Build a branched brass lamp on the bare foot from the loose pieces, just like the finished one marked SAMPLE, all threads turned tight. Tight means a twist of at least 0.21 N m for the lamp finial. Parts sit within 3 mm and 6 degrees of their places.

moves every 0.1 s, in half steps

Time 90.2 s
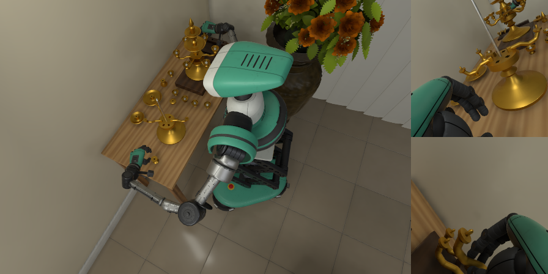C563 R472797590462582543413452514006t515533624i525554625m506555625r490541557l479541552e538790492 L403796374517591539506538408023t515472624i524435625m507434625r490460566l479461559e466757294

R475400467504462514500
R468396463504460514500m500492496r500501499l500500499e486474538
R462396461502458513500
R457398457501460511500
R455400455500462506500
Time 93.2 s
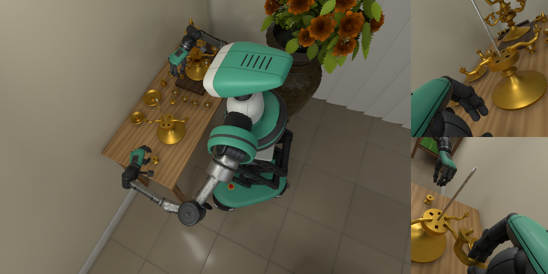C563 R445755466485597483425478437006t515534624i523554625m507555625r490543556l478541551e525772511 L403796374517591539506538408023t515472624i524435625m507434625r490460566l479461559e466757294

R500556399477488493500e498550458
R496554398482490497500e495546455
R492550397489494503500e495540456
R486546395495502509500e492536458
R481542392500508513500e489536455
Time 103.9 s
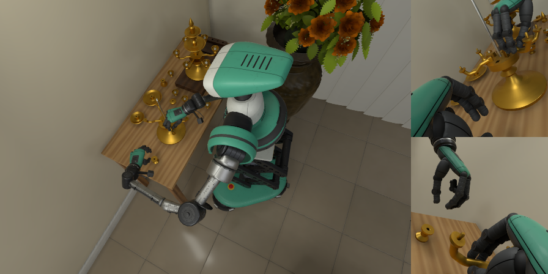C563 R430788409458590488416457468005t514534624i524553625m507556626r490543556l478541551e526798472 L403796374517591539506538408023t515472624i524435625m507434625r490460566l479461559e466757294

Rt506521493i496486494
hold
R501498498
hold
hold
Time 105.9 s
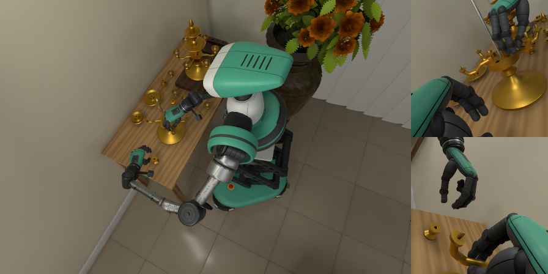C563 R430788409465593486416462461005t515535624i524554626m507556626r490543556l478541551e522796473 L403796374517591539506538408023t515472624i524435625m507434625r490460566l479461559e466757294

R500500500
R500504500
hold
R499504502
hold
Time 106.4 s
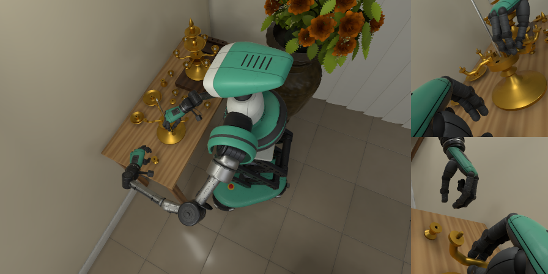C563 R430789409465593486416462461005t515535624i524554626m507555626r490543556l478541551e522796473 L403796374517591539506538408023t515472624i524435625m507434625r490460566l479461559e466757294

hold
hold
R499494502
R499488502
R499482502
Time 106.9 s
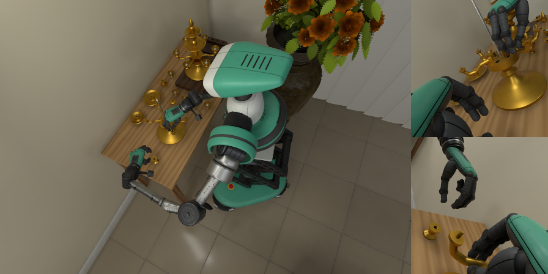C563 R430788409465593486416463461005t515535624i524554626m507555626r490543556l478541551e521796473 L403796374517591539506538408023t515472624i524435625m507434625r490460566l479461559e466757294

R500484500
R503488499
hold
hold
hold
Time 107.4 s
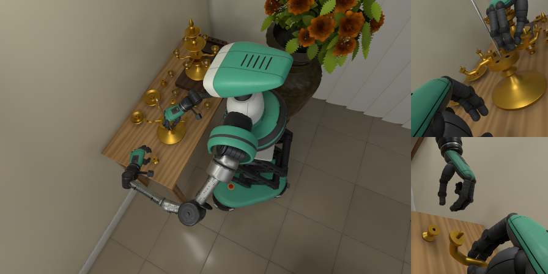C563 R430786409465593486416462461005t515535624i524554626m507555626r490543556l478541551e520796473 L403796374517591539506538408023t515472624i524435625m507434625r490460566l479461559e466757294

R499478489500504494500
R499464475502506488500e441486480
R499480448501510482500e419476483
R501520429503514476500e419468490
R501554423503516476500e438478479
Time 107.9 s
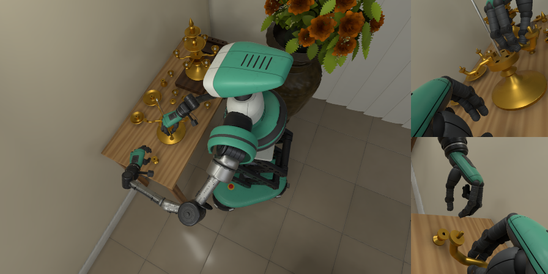C563 R430786398478597489409475468005t515535624i524554626m507555626r490543556l478541551e507792469 L403796374517591539506538408023t515472624i524435625m507434625r490460566l479461559e466757294

R500570427503514478500e468492461
R501582435500512479500e494508452
R501582442499510483500e506510454
R502582454498508487500
R502576467499506489500
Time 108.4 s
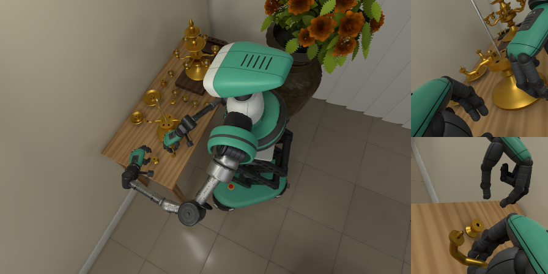C563 R431807384492599491403490477005t515535624i524554626m507555626r490543556l478541551e504793459 L403796374517591539506538408023t515472624i524435625m507434625r490460566l479461559e466757294

R501564482500506494500
R501548490499504496500
R501526496
R500510500
hold
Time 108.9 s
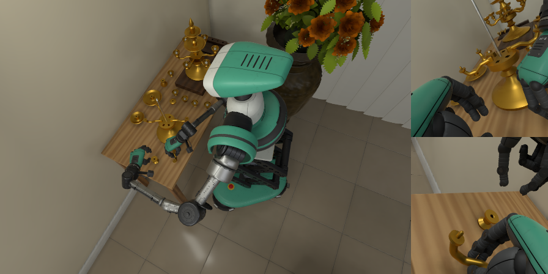C563 R431816382495599491403493479005t515535624i524554626m507555626r490543556l478541551e506794457 L403796374517591539506538408023t515472624i524435625m507434625r490460566l479461559e466757294

hold
hold
R503506499
R503516499
R500522500
R500520500
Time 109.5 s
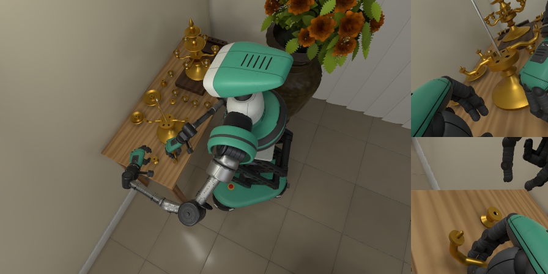C563 R431818382495599491403493479005t515535624i524554626m507555626r490543556l478541551e507794457 L403796374517591539506538408023t515472624i524435625m507434625r490460566l479461559e466757294

R500518500
R500516500
R500510500i496484493m499496498
Rt505516494i497486494m500498499
Rt505513495i498488495m500499499
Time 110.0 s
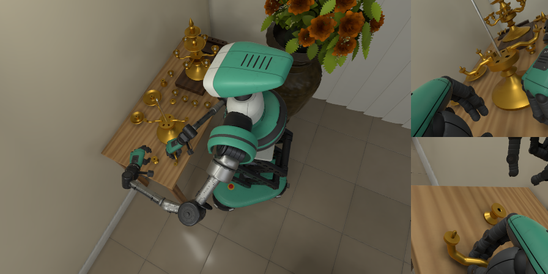C563 R431822382495599491403493479003t515536624i522555626m506553625r490543556l478541551e508795457 L403796374517591539506538408023t515472624i524435625m507434625r490460566l479461559e466757294

hold
hold
Rt502507498i499494497
Rt500500501i499500500m500499500
Rt500499500i500501500m500501500
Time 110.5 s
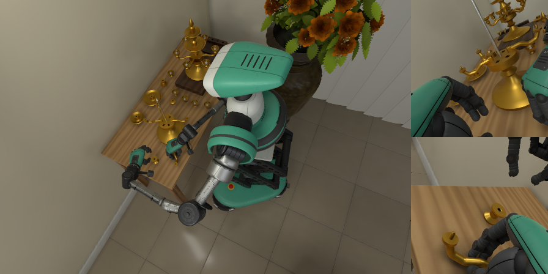C563 R431822382495599491403493479006t515534625i523556626m507554626r490543556l478541551e508795457 L403796374517591539506538408023t515472624i524435625m507434625r490460566l479461559e466757294

Rt500499500i499501500m500502500
Rt500498500i500502500m500503500
Rt500498500i500502500m500503500
Rt500492500i500510500m500511500r500498503l500500502
Rt500493500r500497504l500499503
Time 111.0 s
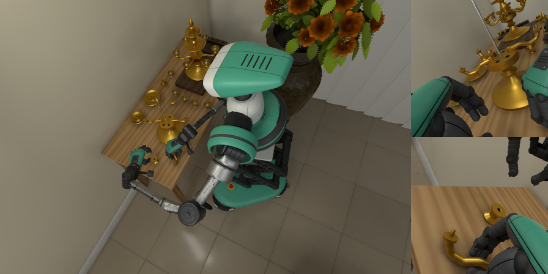C563 R431822382495599491403493479018t515529625i523562626m507562626r490542558l478541552e508795457 L403796374517591539506538408023t515472624i524435625m507434625r490460566l479461559e466757294

Rt500496500r500498507l501498506
Rl500499503
Rt500501500r500500504
Rl500500502
R499492502m500499500r500500502
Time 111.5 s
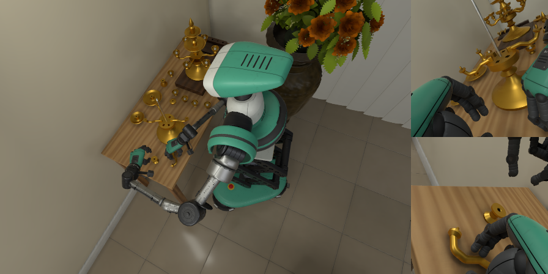C563 R431822382495599491403493479025t515527625i523567626m507567626r490540564l478540556e508795457 L403796374517591539506538408023t515472624i524435625m507434625r490460566l479461559e466757294

R501480503r500500502
R501462503l500500502
R502448501
R501446503e480490498
R501452503l501500501
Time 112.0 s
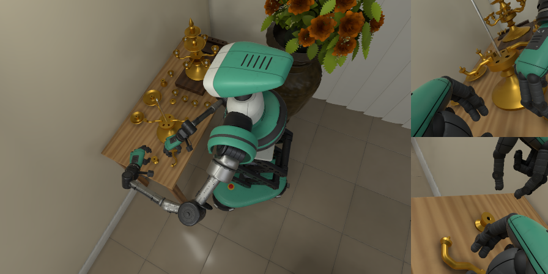C563 R432811382495599491403493479025t515527625i523567626m507566626r490540566l478540559e506794457 L403796374517591539506538408023t515472624i524435625m507434625r490460566l479461559e466757294

R501466503
hold
hold
hold
R501474511505492497500
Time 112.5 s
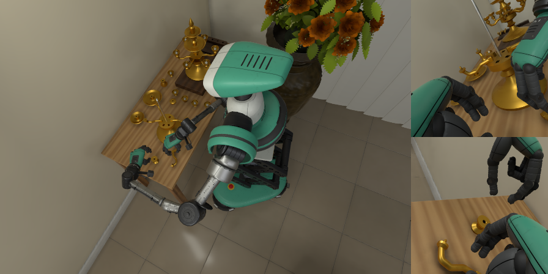C563 R432808382495600492403493479025t515527625i523567626m507566626r490540566l479540559e504793456 L403796374517591539506538408023t515472624i524435625m507434625r490460566l479461559e466757294

R502446520510482495500
R501420525513472493500
R497408524515464492500e431454519
R488396519516456495500e405424536
R478392516516452495500e393398547
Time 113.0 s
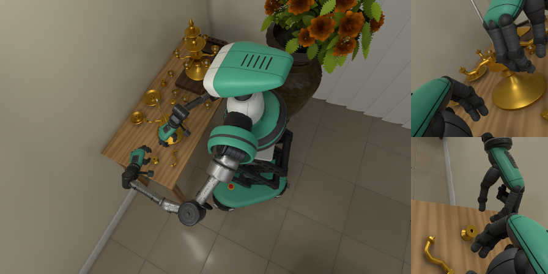C563 R431786388500600503413502451024t515527625i523567626m507566626r490540566l479540559e490783461 L403796374517591539506538408023t515472624i524435625m507434625r490460566l479461559e466757294

R462398520515452492500e400380546
R449404528514452490500e414370542
R436416539513454485500e432368538
R428430551512456483500e451384524
R421452566508456481500e468414509
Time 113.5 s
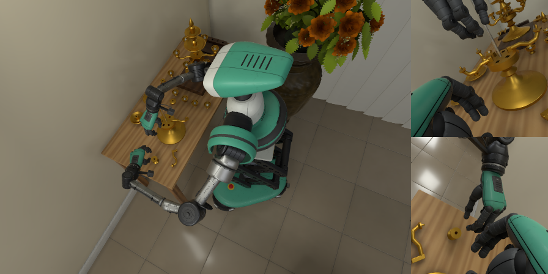C563 R418767396506599516437516424024t515527625i523567626m507566626r490540566l479540559e471753470 L403796374517591539506538408023t515472624i524435625m507434625r490460566l479461559e466757294

R419472578501456482500e480440498
R427496586497458482500
R436512593494462486500
R449528597490464491500
R457538600486466498500
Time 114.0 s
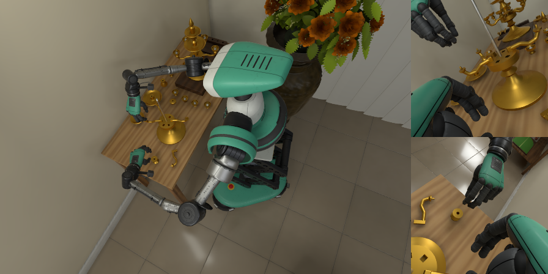C563 R400767420514598516472519406024t515527625i523567626m507566626r490540566l479540559e467743469 L403796374517591539506538408023t515472624i524435625m507434625r490460566l479461559e466757294

R467548599482470503500
R472556596481474507500
R478558583482478509500
R484558571484480512500
R490552551486484510500
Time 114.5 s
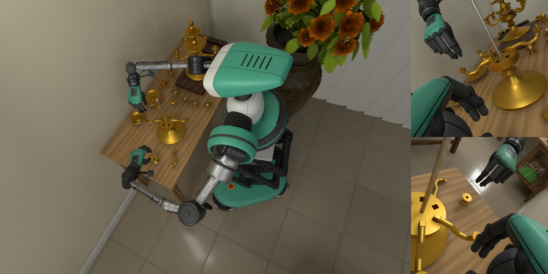C563 R394779439506600504490505401024t515527625i523567626m507566626r490540566l479540559e470746475 L403796374517591539506538408023t515472624i524435625m507434625r490460566l479461559e466757294

R495542538487488509500
R498526520
hold
hold
hold
L510504503497512501500
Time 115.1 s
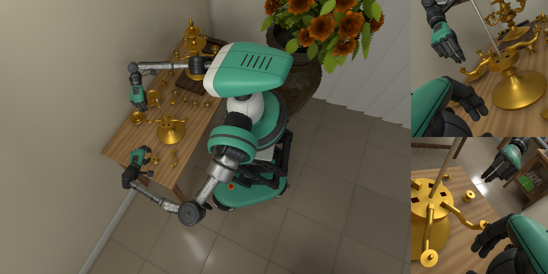C563 R393785444502600499496499400024t515527625i523567626m507566626r490540566l479540559e471748476 L403796374517591539506538408023t515472624i524435625m507434625r490460566l479461559e466757294

L520508504492524504500
L529510507489534507500
L536510507487540509500
L541510509486544510500
L543508509486548512500
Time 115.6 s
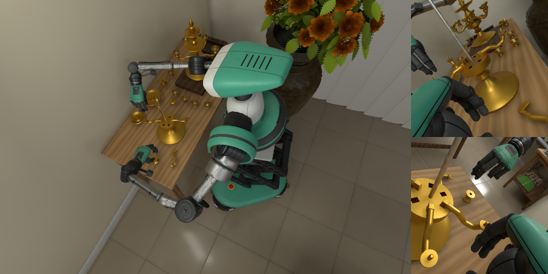C563 R393785444502600499496499400024t515527625i523567626m507566626r490540566l479540559e471748476 L410798375520595525477530407023t515472624i524435625m507434625r490460566l479461559e462758298

L545508510488550513500
L547508510488550513500e482496517
L550510509490548514500
L550510509491548516500
L551516510493548517500
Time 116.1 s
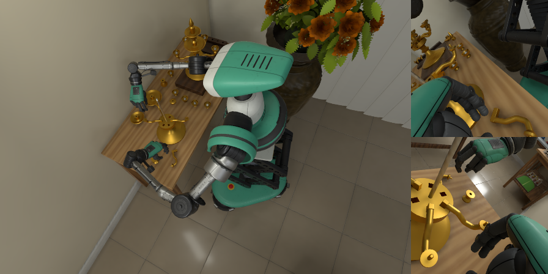C563 R393785444502600499495499400024t515527625i523567626m507566626r490540566l479540559e471748476 L422801377514599508437515424023t515472624i524435625m507434625r490460566l479461559e459758302

L550520509493548517500
L546524508495544515500
L538528505496538513500
L529532503496530511500
L518534501499524510500
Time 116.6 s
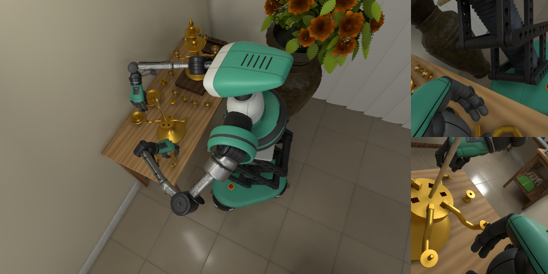C563 R393785444502600499496499400024t515527625i523567626m507566626r490540566l479540559e471748476 L432808378503600500413502450023t515472624i524435625m507434625r490460566l479461559e458760304

L508522500
L504510501
L500500500500500500500
hold
L500498500
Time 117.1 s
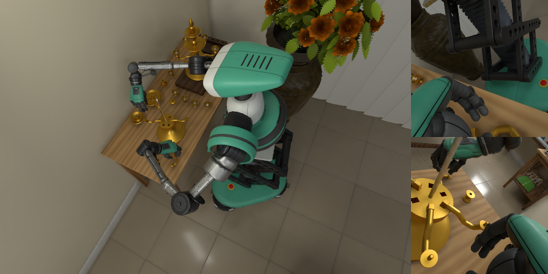C563 R393785444502600499496499400024t515527625i523567626m507566626r490540566l479540559e471748476 L433811378500600500410500456023t515472624i524435625m507434625r490460566l479461559e458761304

L502510501
L503528499
L503544497
L503546499
L503540499
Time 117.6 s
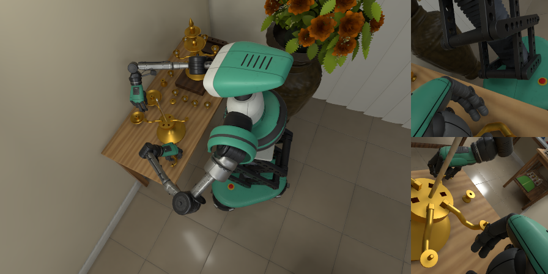C563 R393785444502600499496499400024t515527625i523567626m507566626r490540566l479540559e471748476 L433818378500600501410500456023t515472624i524435625m507434625r490460566l479461559e459763305

L502528501
L501518498
hold
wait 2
L500502500
hold
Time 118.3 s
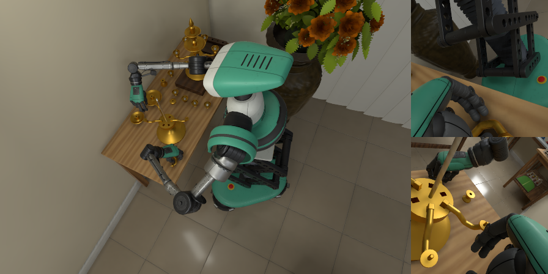C563 R393785444502600499496499400024t515527625i523567626m507566626r490540566l479540559e471748476 L433822378500600501410500455023t515472624i524435625m507434625r490460566l479461559e460765305

L502504501
Lt500501501
hold
L500502500m499499500
hold
hold
L500502500t500501500
L500500500m501500500
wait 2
Lt500495500i500503500m500505500
hold
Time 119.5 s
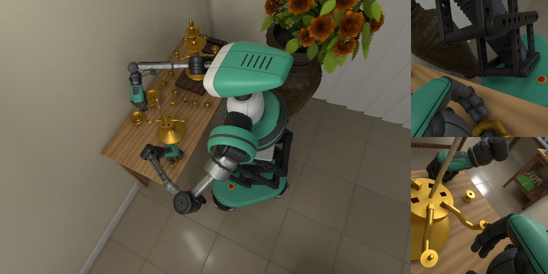C563 R393785444502600499496499400024t515527625i523567626m507566626r490540566l479540559e471748476 L433822378500600500410500455022t515472624i524435625m507434625r490460566l479461559e460765305

Lm500505500
Lt500495500i500503501m500505500
Lt500495500i500503501m500505500
Lt500495500i500504500m500505500
Lt500494500i500506500m500505500
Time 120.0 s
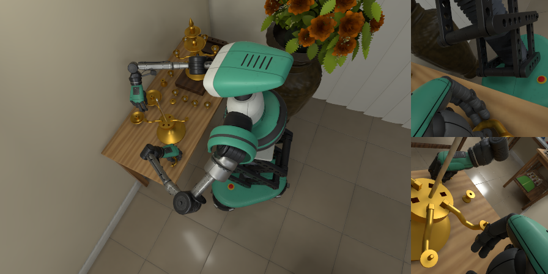C563 R393785444502600499496499400024t515527625i523567626m507566626r490540566l479540559e471748476 L433822378500600501410500455010t515466625i524441626m507442626r490460566l479461559e460765305

Lt500499500i500506500m500501500
Lt500499499i500505500m500500499
Lt500493498i500503499m499504498
Lt501485495i499505497m499508497r500500498l500500498
Lt502477492i498508496m499511496r500500497
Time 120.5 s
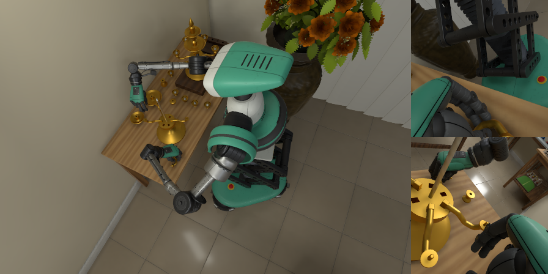C563 R393785444502600499496499400024t515527625i523567626m507566626r490540566l479540559e471748476 L433822378500600501410500455006t515465625i524444625m506444626r490460565l479461559e460765305

Lt503476491i498509496m499511495l501500497
Lr500500497
L502496501r500500497l501499497
L502486501
L500476500i497510496r500500497l500500498
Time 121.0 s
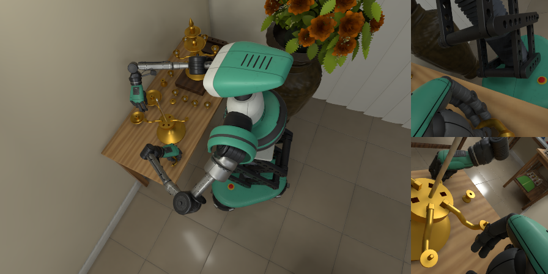C563 R393785444502600499496499400024t515527625i523567626m507566626r490540566l479540559e471748476 L433822378500600501410500455005t515464625i524444625m505444626r490460561l479460555e460764305

L500470500t502478492r500500497l500500498
L500470500e494486494
L500470500
L500468500r499499498l500499498
L500468500
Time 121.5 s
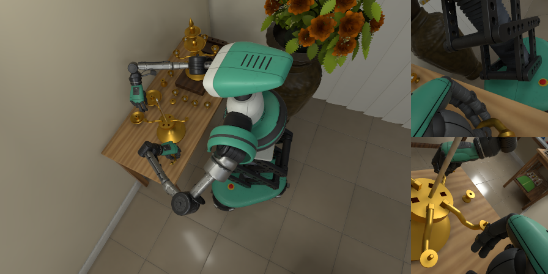C563 R393785444502600499496499400024t515527625i523567626m507566626r490540566l479540559e471748476 L433813378500600501410500456005t515464625i523444625m505444625r490460558l479460552e459762304

L500476500
Lr500499499l500499499
L502496501
hold
Lr500498499
L501498498
L500490500496504505500
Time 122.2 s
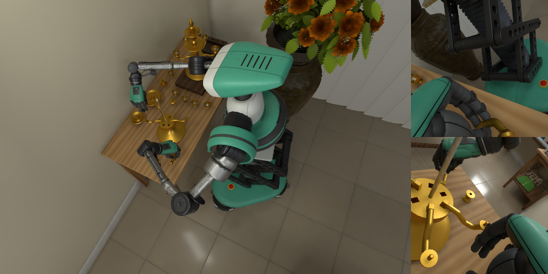C563 R393785444502600499496499400024t515527625i523567626m507566626r490540566l479540559e471748476 L433811378500600500410500456005t515464625i523444625m505444625r490457556l478458551e459761304

L497482501495508511500
L496474505495514517500
L498472508494516521500
L497468510494520525500t501478491
L495468511494520527500
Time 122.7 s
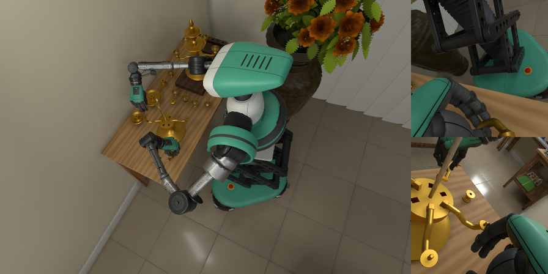C563 R393785444502600499496499400024t515527625i523567626m507566626r490540566l479540559e471748476 L432806379485599496407484467005t515464625i523444625m505444625r490457556l478458551e456759304

L492466512495522530500
L494468513495522530500
L493472515497522530500
L493474515497522530500
L491476514499522531500
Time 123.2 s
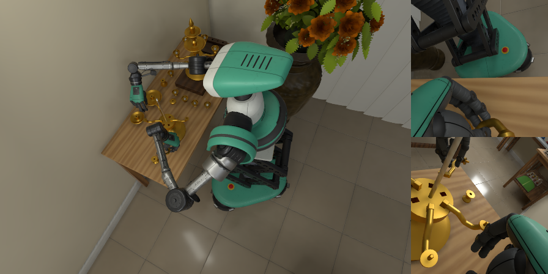C563 R393785444502600499496499400024t515527625i523567626m507566626r490540566l479540559e471748476 L429797382457590499411457487005t515463625i523444625m505444626r490457556l478458551e454756306

L491476514501522532500
L489478515501522532500
L489480515503522532500
L491480516505522533500
L489482515505522531500
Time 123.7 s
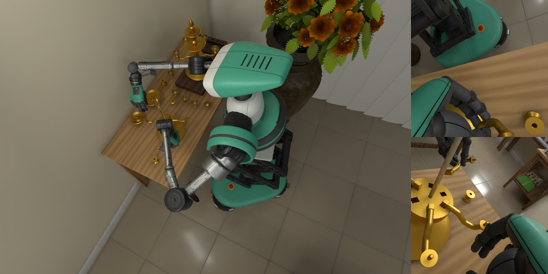C563 R393785444502600499496499400024t515527625i523567626m507566626r490540566l479540559e471748476 L425792387434574511425433502005t515463625i523444625m505444626r490457556l478458551e453754306

L488482517507522531500
L488484517508522530500t500478492m500510495
L488486517510522530500
L486488517511522531500
L486490517511520531500
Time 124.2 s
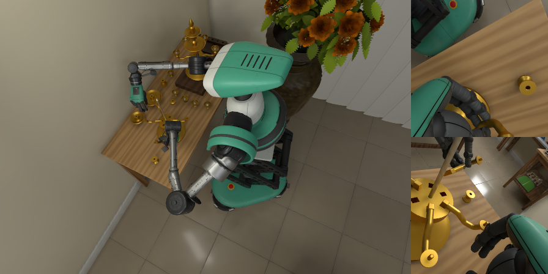C563 R393785444502600499496499400024t515527625i523567626m507566626r490540566l479540559e471748476 L421788392421553530447416508005t514463625i523444625m506443626r490457556l478458551e455753303

L486490517514520529500
L486490519515522528500
L485492521516522528500
L483494520516520528500
L485498521519520527500
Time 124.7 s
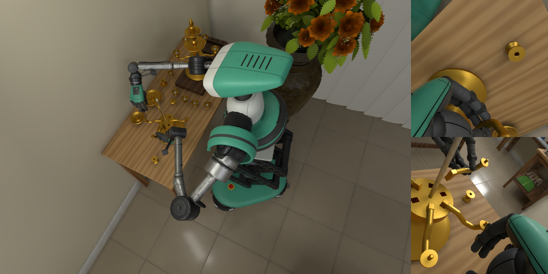C563 R393785444502600499496499400024t515527625i523567626m507566626r490540566l479540559e471748476 L417785398418528550470405503005t514463625i523444625m506443626r490457556l478458551e460752297

L485500522520522525500
L485502522520520525500
L486506519518518522500
L488508517516516517500
L491512516513512512500
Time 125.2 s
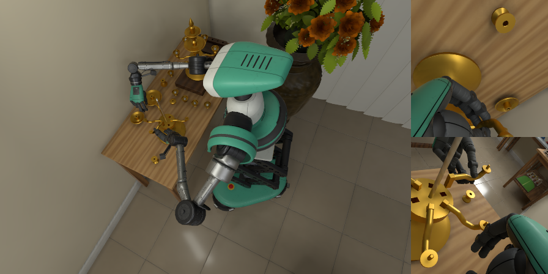C563 R393785444502600499496499400024t515527625i523567626m507566626r490540566l479540559e471748476 L414785403423506564487401493005t514463625i523444625m506443626r490457556l478458551e465752292

L492512512510508509500
L498508508
L499502502503502503500
Lt502479492i498511496m500512495
L501500498500500500500
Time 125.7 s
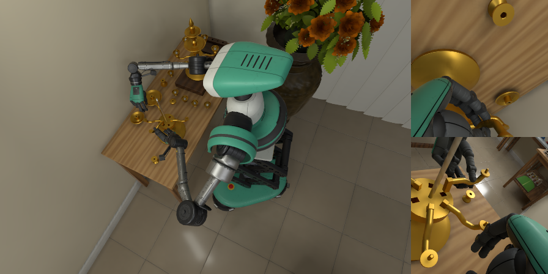C563 R393785444502600499496499400024t515527625i523567626m507566626r490540566l479540559e471748476 L413787405426499567491401488005t514463625i523444625m507443626r490457556l478458551e467753292

L500498500
L500498500
hold
L502500501501498498500
L504502499502496494500
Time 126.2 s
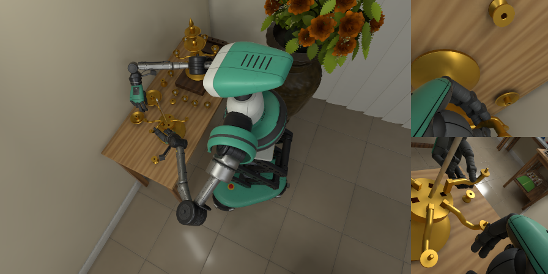C563 R393785444502600499496499400024t515527625i523567626m507566626r490540566l479540559e471748476 L413787405425500567490401488005t514463625i523444625m507443626r490457556l478458551e466754292

L506504500501494490500
L504506499502492488500
L504506501504492489500
L506506502503492490500t503479492m498512494
L506504502502494492500
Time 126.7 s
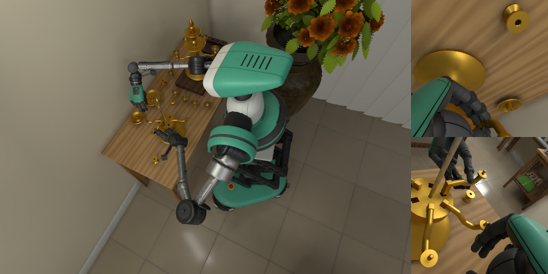C563 R393785444502600499496499400024t515527625i523567626m507566626r490540566l479540559e471748476 L414789405421506561482403485005t514463625i523444625m506443626r490457556l478458551e466755293

hold
hold
hold
L501502498495498503500
L499502497492496504500
L501502498494496505500
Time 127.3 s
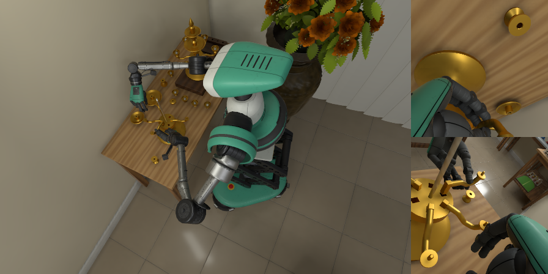C563 R393785444502600499496499400024t515527625i523567626m507566626r490540566l479540559e471748476 L414789405420507560482402487005t514463625i523444625m506443626r490457556l478458551e465756294

hold
hold
hold
hold
L499500502
L499502502
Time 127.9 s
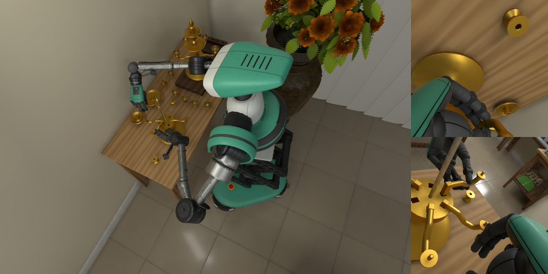C563 R393785444502600499496499400024t515527625i523567626m507566626r490540566l479540559e471748476 L414790405419506559483402488005t514463625i523444625m506443626r490457556l478458551e465756295

L502504501
L503506499
hold
L500502500
L500500500
